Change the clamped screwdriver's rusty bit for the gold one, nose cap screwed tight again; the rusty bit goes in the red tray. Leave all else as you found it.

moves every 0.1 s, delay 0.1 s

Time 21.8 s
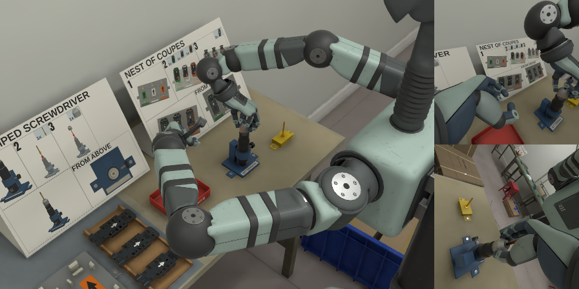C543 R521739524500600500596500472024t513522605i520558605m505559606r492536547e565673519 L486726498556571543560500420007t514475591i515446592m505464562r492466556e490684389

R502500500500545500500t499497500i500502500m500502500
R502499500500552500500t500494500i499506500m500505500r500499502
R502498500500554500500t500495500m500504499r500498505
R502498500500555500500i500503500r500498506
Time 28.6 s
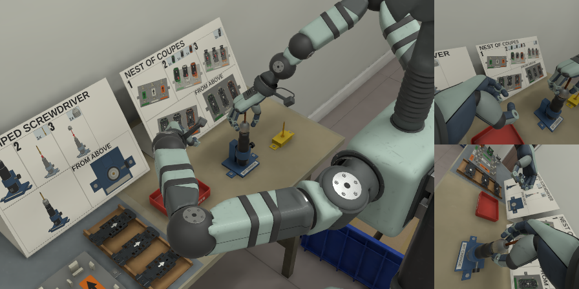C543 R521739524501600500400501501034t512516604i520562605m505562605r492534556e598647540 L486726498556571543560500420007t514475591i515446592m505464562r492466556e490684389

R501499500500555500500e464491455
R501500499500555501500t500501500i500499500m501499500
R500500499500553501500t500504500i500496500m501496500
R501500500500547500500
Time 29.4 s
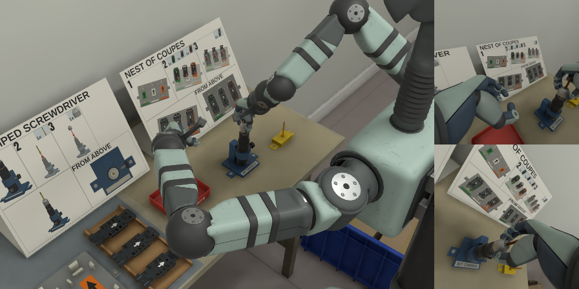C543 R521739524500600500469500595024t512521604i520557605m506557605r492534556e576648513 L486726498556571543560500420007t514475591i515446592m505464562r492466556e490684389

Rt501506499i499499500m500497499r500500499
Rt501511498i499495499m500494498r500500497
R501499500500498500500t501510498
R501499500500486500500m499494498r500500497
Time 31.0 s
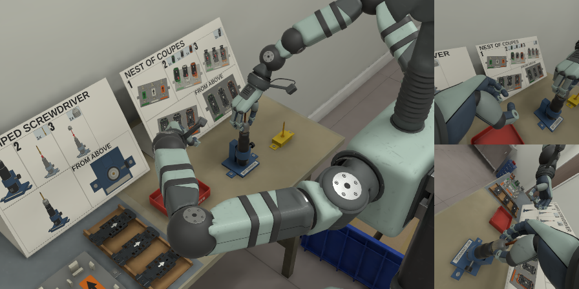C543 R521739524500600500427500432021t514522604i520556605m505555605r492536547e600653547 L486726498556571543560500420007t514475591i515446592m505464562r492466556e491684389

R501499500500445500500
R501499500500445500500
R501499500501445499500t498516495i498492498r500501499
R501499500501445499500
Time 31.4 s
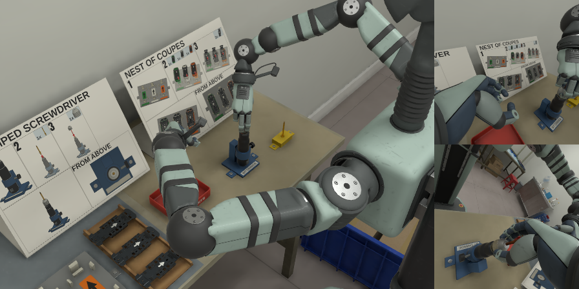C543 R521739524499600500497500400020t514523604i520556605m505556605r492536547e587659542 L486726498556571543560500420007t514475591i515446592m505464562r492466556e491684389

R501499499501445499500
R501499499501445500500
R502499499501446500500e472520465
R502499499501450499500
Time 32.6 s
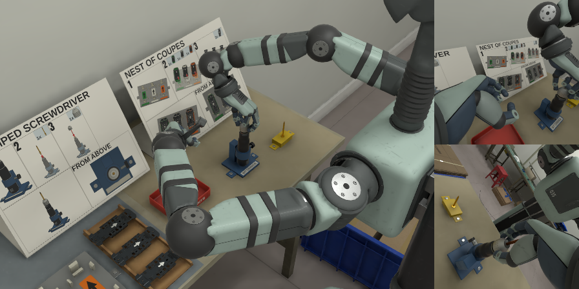C543 R521739524500600500578500438026t513521604i520559605m505560605r492536546e569670525 L486726498556571543560500420007t514475591i515446592m505464562r492466556e490684389

R502498500500554500500t500495500i500503500r500498505
R502498499499555500500t500497500r500498506
R502498500499555501500r500499505
R502499500500555501500r500499504e538482531
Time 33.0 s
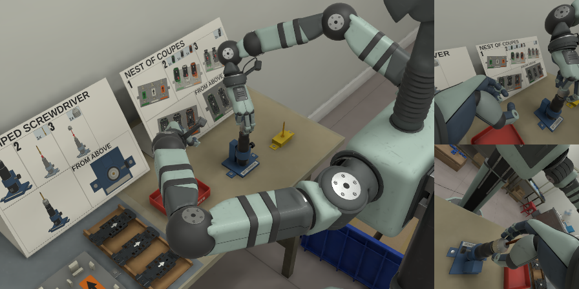C543 R521739524500600500510500401034t513516604i520563605m505563606r492534553e582662538 L486726498556571543560500420007t514475591i515446592m505464562r492466556e491684389

R501499500500554500500
R501499500500555500500
R501499500500555501500r500500501
R501499500500555501500
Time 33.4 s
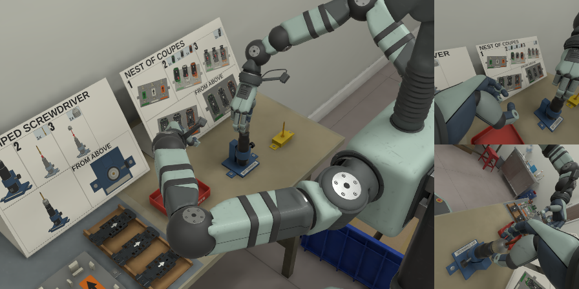C543 R521739524501600500444501417034t513516604i520563605m505563606r492533555e594657546 L486726498556571543560500420007t514475591i515446592m505464562r492466556e491684389

R501499499500554501500e517490503
R501499499500555500500
R501500500500555500500
R500499500500555501500
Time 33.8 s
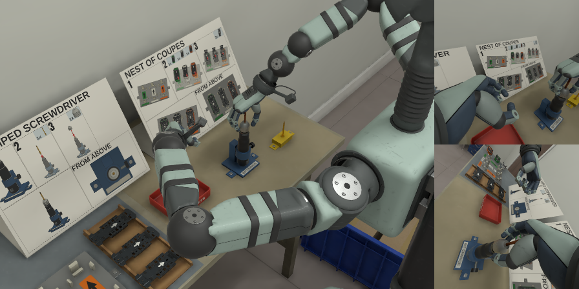C543 R521739524501600500402501481034t513516604i520563605m505563606r492534556e602651547 L486726498556571543560500420007t514475591i515446592m505464562r492466556e491684389

R500499500500555501500
R500500499500555500500
R500500500500555500500t500501500i500498500m500498500e460498452
R501500500500552501500t500505500i500495500m500495500
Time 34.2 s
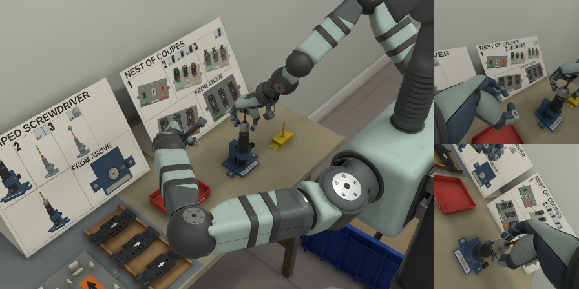C543 R521739524501600500423500564034t513516604i520562605m505562605r492534556e587645527 L486726497556571543560500420007t514475591i515446592m505464562r492466556e490684389

R502500500500548501500i500495500m500495500
R502500500500537500500t500504500i500495500m500494500
R502500500500525500500t500504500i500495500m500494500
R502500500500513500500t500504500i500495500m500499499
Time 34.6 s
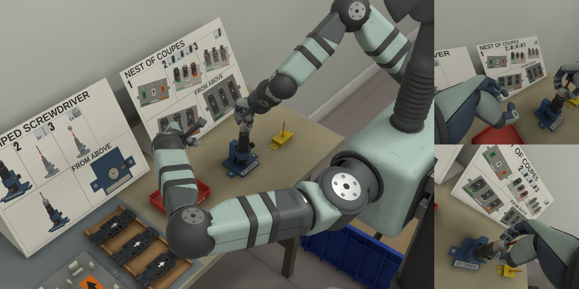C543 R521739524500600500467500594024t513520604i520556605m505557606r492534556e577648515 L486726498556571543560500420007t514475591i515446592m505464562r492466556e490684389

Rt500502500i500499500m500498499
Rt501508498i499497499m500495498r500500498
Rt502512497i499495498m500492498
R501500500500497500500i499494498r500500497
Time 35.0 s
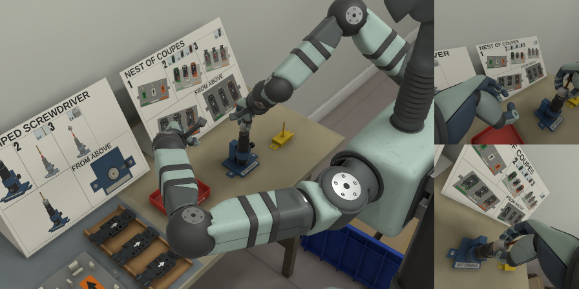C543 R521739524500600500471500596021t512522604i520556605m505556606r492534554e576649514 L486726498556571543560500420007t514475591i515446592m505464562r492466556e490684389

R501499501500485500500i499493498m500492497
R501499501500471500500t501511497r500500498
R501499501500458500500r500500498
R501499500500450500500t501512497m500494498r500500498e533495546
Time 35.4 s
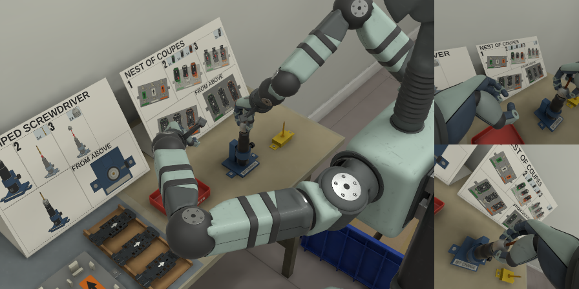C543 R521739524501600501445500583021t513521604i520555605m505555605r492534552e580646518 L486726498556571543560500420007t514475591i515446592m505464562r492466556e490684389

R502499500500447501500
R502499500500446501500t501513497m500493498r500500498
R501498500500446500500t500513497m500494498r500501498
R501498500500445500500t500514496m500493497
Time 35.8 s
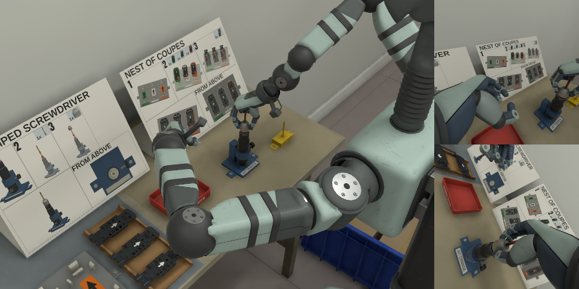C543 R521739524500600500403500523021t514522604i520555605m505555605r492534549e595646537 L486726498556571543560500420007t514475591i515446592m505464562r492466556e490684389

R501498500500445500500t500516495i498492498m500492497r500501498
R501499500500446500500t500518495
R501499500500445500500r500501499
R501498500500445500500t499517495i499491497
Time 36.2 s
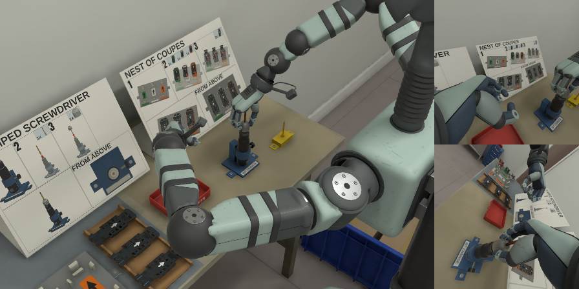C543 R521739524500600500415500448021t514522604i520555605m506555605r492535547e602652547 L486726498556571543560500420007t514475591i515446592m505464562r492466556e491684389

R501499501500445500500
R501500500500447500500
R501500500501454500500
R501499500501464500500
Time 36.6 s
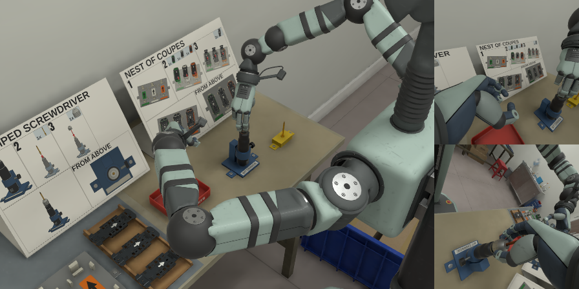C543 R521738524500600500475500403020t513522604i521555605m506555606r492536547e591658544 L486726498556571543560500420007t514475591i515446592m505464562r492466556e491684389

R501495500500480499500 L505500503
R501490500500493499500 L510500507500500499500
R502486500500500500500t500514496i498493498m499492497r500501500 L518501513501500498500
R502482500501504500500t501511497i498494499m499493498 L525502518502500498500
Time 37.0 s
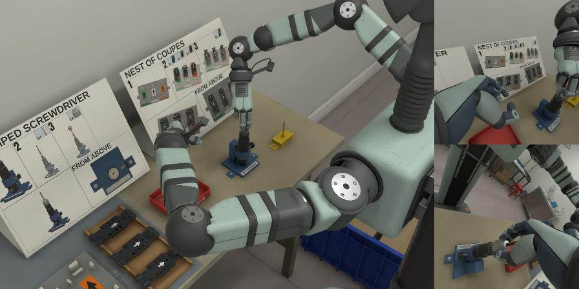C543 R521736524500600500499500400020t512522604i521555605m506556606r492536547e585660540 L488726499557570543561500420007t514475591i515446592m505464562r492466556e490684390

R503479500500511499500 L533504524502500498500
R502476500500518500500 L538505529502500497500
R502471501500524500500t501512497 L540504532503500496500
R502467501500528500500 L540504531503500496500e492506531
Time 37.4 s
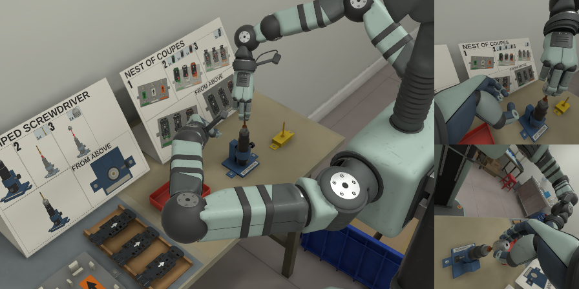C543 R521725524500600500476500403021t512522604i520555606m505555606r492537547e593653542 L504728512560566545560500420007t514475591i515446592m505464562r492466556e487684400

R502467501500530500500e528484508 L536503527503500497500
R502470504499530500500t501513497 L529503521
R502483516494528498500t501515496i499492498m500492497 L520502515502500499500
R502497529489526497500t501516495i499492497 L512502509
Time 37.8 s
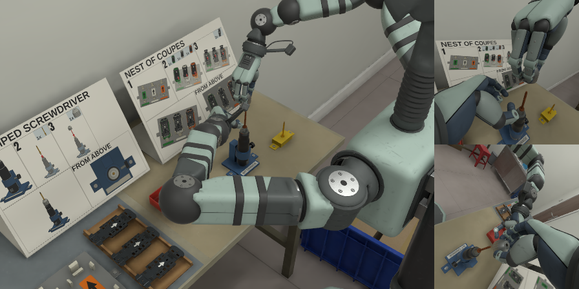C543 R521714526500600499442499419021t512522604i520555606m505555606r492537547e602647544 L515729520562563547560500420007t514475591i515446592m505464562r492466556e486685409

R502508539486526496500t501512497i499494498m500494497 L506501505
R502512542486526496500
R502513542486526495500
R503512541486526496500
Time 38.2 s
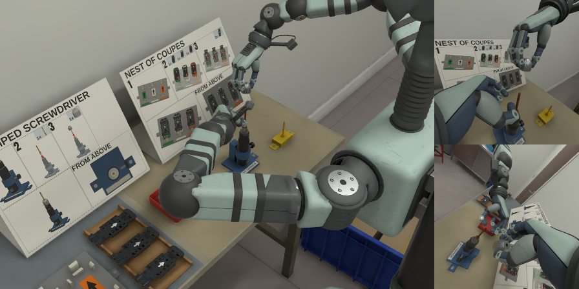C543 R522718541502598479416490447021t512522604i520555605m505555605r492537547e610654552 L517730522563562547560500420007t514475591i515446592m505464562r492466556e485686412

R503512541485525496500
R503513542485525496500
R503514542486526496500
R503513541486526496500
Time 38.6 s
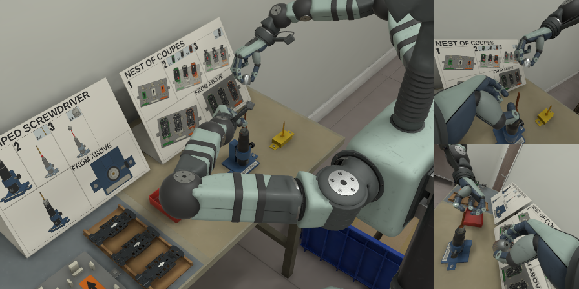C543 R523723558496591459402488484021t512522604i520555605m505555605r492537547e615664559 L517730522563562547560500420007t514475591i515446592m505464562r492466556e485686412

R503513540486526496500
R503512538486525496500
R503511533488521496500
R502509528490518497500
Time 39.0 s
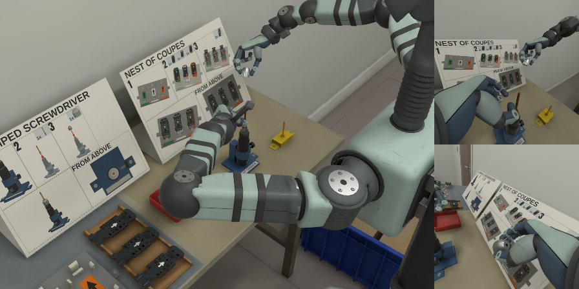C543 R524729576481580444404496526021t512522604i520555605m505555605r492537547e619674564 L518730522563562547560500420007t514475591i515446592m505464562r492466556e485686412

R501506518493513498500
R502503511496508499500
hold
R501499500500501500500
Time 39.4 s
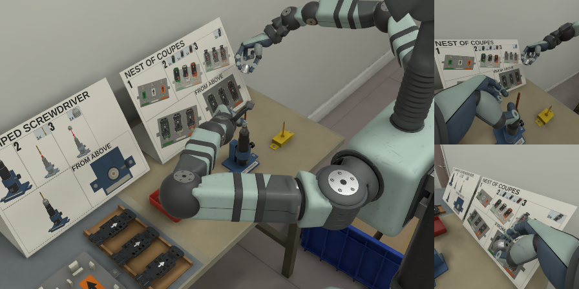C543 R524731582475577441408500539021t512522604i520555605m505555605r492537547e620677565 L517730522563562547560500420007t514475591i515446592m505464562r492466556e485686412

hold
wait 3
R500499498 L500499498
hold
hold
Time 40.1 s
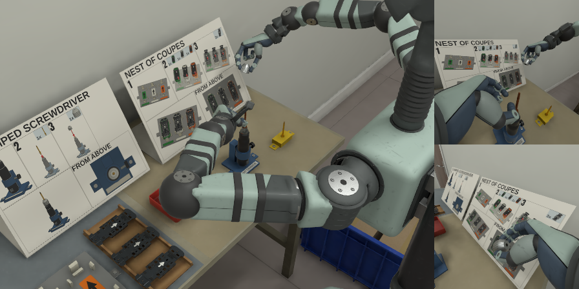C543 R524731582475577441408500539021t512522604i520555605m505555605r492537547e620677565 L517730522563562547560500420007t514475591i515446592m505464562r492466556e485686412

R501499498
hold
L501500500
L503501501
L505502503
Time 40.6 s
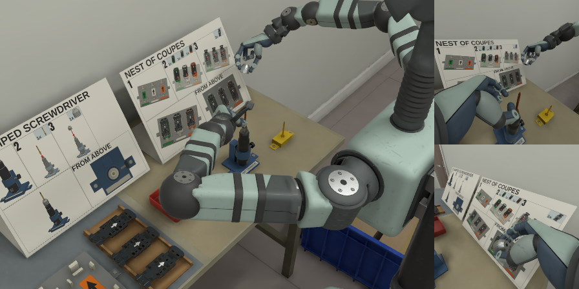C543 R524731582475577441408500539021t512522604i520555605m505555605r492537547e620677565 L517730522563562547560500420007t514475591i515446592m505464562r492466556e485686412

L508503505
L510504506
L510503506
L507502504
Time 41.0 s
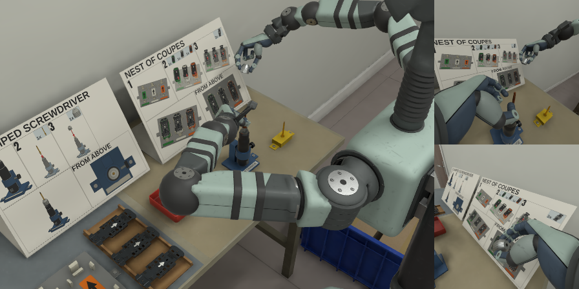C543 R524731582475577441408500539021t512522604i520555605m505555605r492537547e620677565 L520731524563562547560500420007t514475591i515446592m505464562r492466556e485686415

L504501502
hold
hold
Lt500499500i500502500
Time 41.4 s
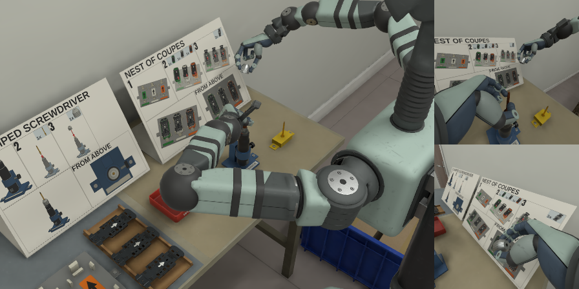C543 R524731582475577441408500539021t512522604i520555605m505555605r492537547e620677565 L522732525563562547560500420007t514475591i515446592m505464562r492466556e485687417

Lt500495500i500505500
Rt500512497m500494499
Lt500497500i500505500
Lt500498500i500505500
Lt500498500i501505500
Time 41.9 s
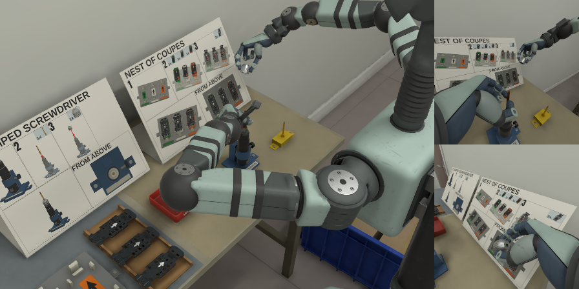C543 R524731582475577441408500539021t512522604i520555605m505556606r492537547e620677565 L522732525563562547560500420001t514471591i515451592m505464562r492466556e485687417

Lt500497500i501505500
Lt500496500
Lt500499498i500502498r500500499
Lt501497497i501504496m500500498r500500497
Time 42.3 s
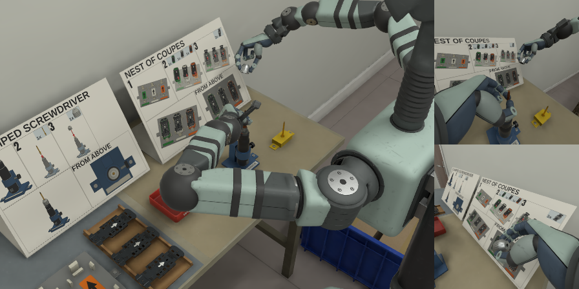C543 R524731582475577441408500539021t511522604i520555605m505556606r492537547e620677565 L522732525563562547560500420000t514469591i516455593m505464562r492466556e485687417

Lm500500497
Lt501496498i501504498
Rt502512497m500493497 Lm500500497r500500498
Lr500500498
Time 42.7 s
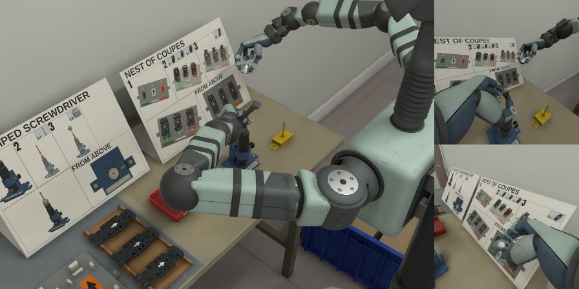C543 R524731582475577441408500539021t511522604i520555605m505556606r492537547e620677565 L522732525563562547560500420000t515469590i517456591m505464560r492466553e485687417

Lm500500497r499500498
L500498499r499500498
L500495499m500500497r500500498
L500491499
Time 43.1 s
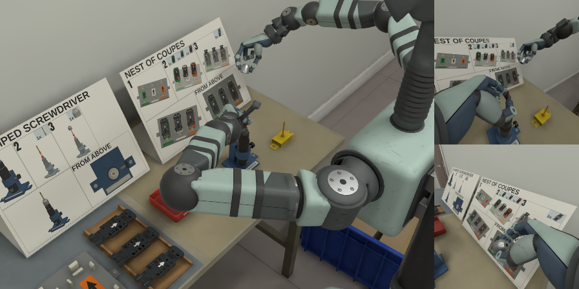C543 R524731582475577441408500539021t512522604i520555605m505555606r492537547e620677565 L522732525563562547560500420000t515469590i517456591m505464557r491466550e485686417

L501485499
L500480498m500499499r500499499
L495481495499501502500
L488488491498503504500
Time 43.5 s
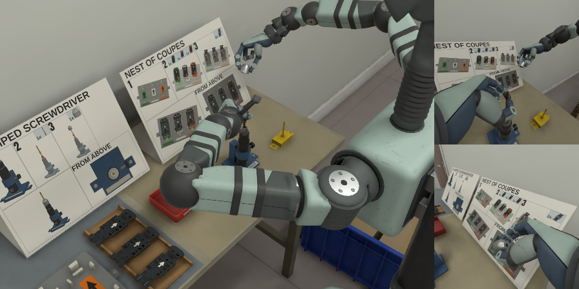C543 R524731582475577441408500539021t512522604i520555605m505555606r492537547e620677565 L522727525563562548560500420000t515469590i517456591m505463554r492465549e486683416

L478503484496507509500
L469518478495510512500
L464526475494511514500e500506484
L463528474494511515500e500507487
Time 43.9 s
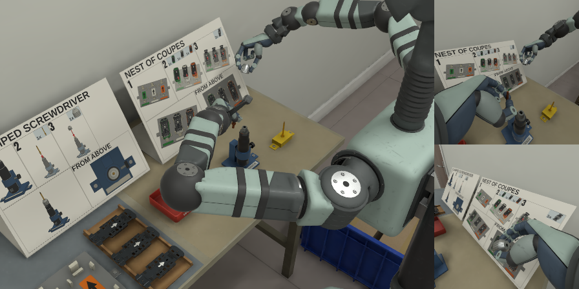C543 R524731582475577441408500539021t512522604i520555605m505555606r492537547e620677565 L513727519559571539553503415000t515469590i517456591m505463554r492465548e486681411

L463528474493511515500
L464527474493511515500
L463527474494511515500
L463527474494511515500
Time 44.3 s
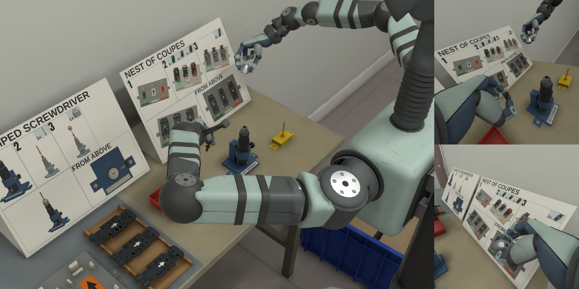C543 R524731582475577441408500539021t512522604i520555605m505555606r492537547e620677565 L496740509547585523538505408000t515469590i517456591m505463554r492465548e486682406

L464527474494511515500
L465527474493511515500
L470524477494510513500
L474520481495508511500
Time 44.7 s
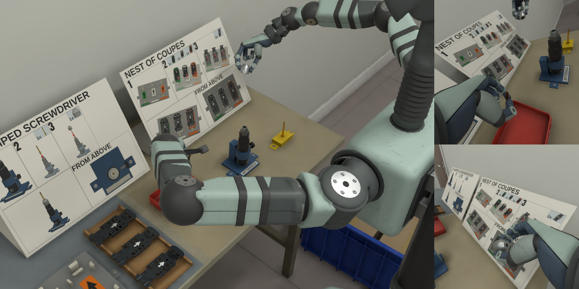C543 R524731582475577441408500539021t512522604i520555605m505555606r492537547e620677565 L478753497528596508520502402000t515469590i517456591m505463554r492465548e486682406

L482513487497506508500
L490508492498504505500
L496503496
hold
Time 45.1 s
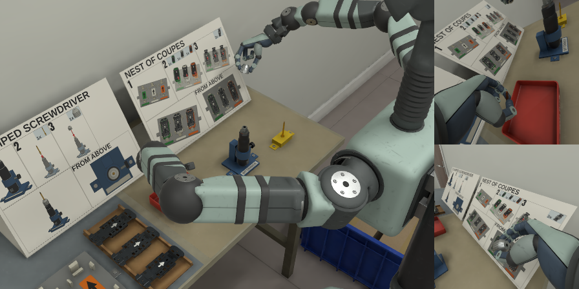C543 R524731582475577441408500539021t512522604i520555605m505555606r492537547e620677565 L471758492519598503513500401000t515469590i517456591m505463554r492465548e486682407

hold
hold
hold
hold
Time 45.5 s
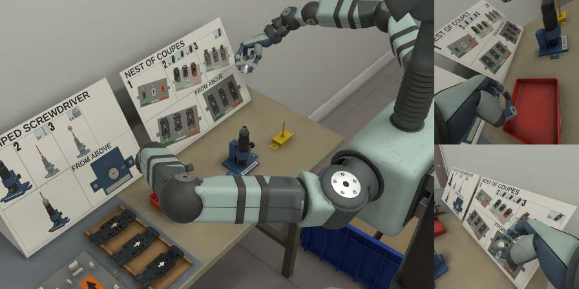C543 R524731582475577441408500539021t512522604i520555605m505555606r492537547e620677565 L470759492519598502512500401000t515469590i517456591m505463554r492465548e486683407

L502499500
hold
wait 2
L502501500500500502500
L503503500500500504500
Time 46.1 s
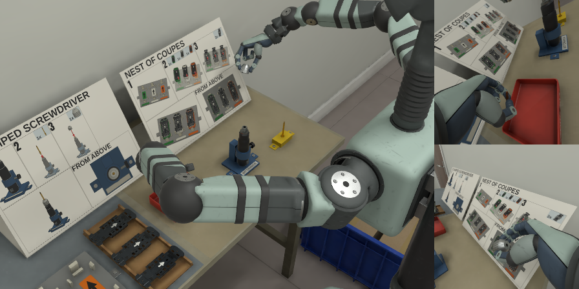C543 R524731582475577441408500539021t512522604i520555605m505555606r492537547e620677565 L471759492518598502513500401000t515469590i517456591m505463554r492465548e486683407

L504507500499500507500e499505501
L506511501498500510500
L508517501498500513500
L510519502498500515500t502496499
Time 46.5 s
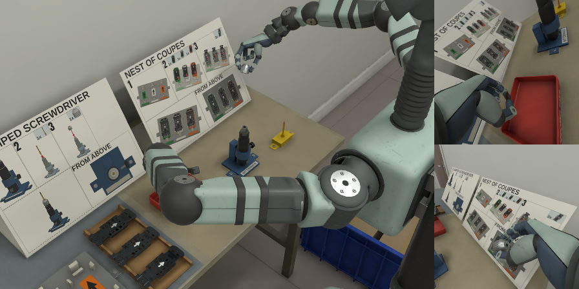C543 R524731582475577441408500539021t512522604i520555605m505555606r492537547e620677565 L472763493507600501513500401000t515469590i517456591m505463554r492465548e486684407

L510518502498500515500t501498499i499502499m500500501
L508516502498500513500t501498500m500500502r500500501
L506512501499500510500
L504510500499500507500m500500502r500500502
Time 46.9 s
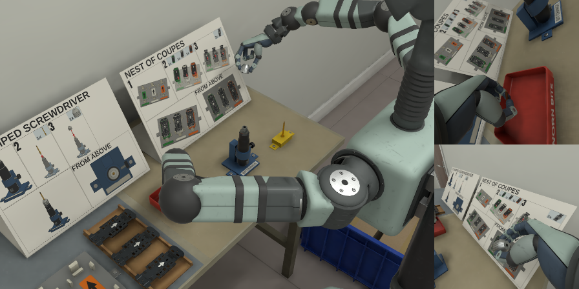C543 R524731582475577441408500539021t512522604i520555605m505555606r492537547e620677565 L474769493489599499513500401000t515469590i516456592m505463555r492465549e486685409

L503508500
L501506500t500498499i500502499
L500503499t500499500i500501500m500500499r500500499
L501501499t500501500i500499500m500500499
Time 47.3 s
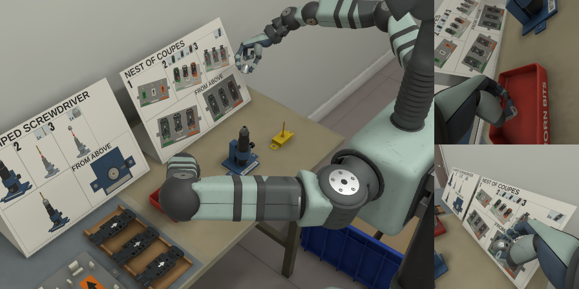C543 R524731582475577441408500539021t512522604i520555605m505555606r492537547e620677565 L475773494483598498513500401000t515469591i516455592m505463556r492465550e485687411

hold
Lt500501500
Lt500501500i500499500
Lt500504500i499497500
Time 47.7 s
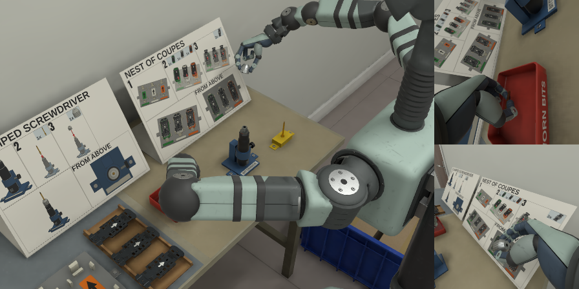C543 R524731582475577441408500539021t512522604i520555605m505555606r492537547e620677565 L475774494483598498513500401000t515470591i516454592m505463556r492465549e485687411

Lt500506500i499492500m500500502r500501502
Lm500501504r500501504
Lt499502500m500500504r500501504
Lm500500504r500500504
